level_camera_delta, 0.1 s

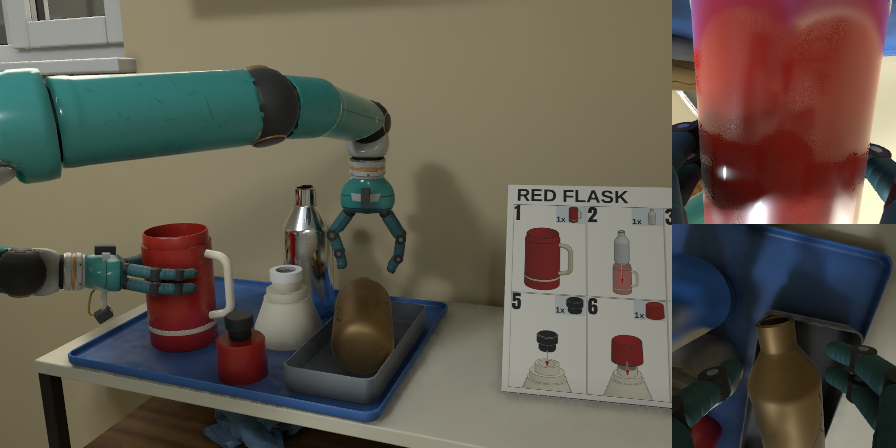R 45 309 1022, -2 100 1, 99 2 -13, 68, tips 0 -43 145, 12 42 147, -12 42 147. L -266 305 983, 90 14 41, -41 -1 91, 104, tips 0 61 146, 12 -61 147, -12 -60 147. Base. Camera 431, -1 23 97, 100 3 0

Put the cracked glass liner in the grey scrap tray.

R496504506500495500500t500500500i500500500m500500500 L500501500500500500485t500457497i500535499m500536499 B500500500
